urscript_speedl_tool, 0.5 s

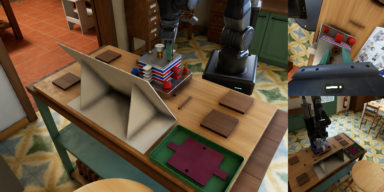R 77 470 858, 0 100 0, -21 0 -98, 39. Base. Camera 645, -4 62 78, 100 6 0

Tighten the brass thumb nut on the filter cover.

speedl(in_tool([0.002, 0.000, 0.010, 0.00, -0.01, -0.38]), a=5)
rq_move(255)
set_base([0.000, 0.000, 0.000])
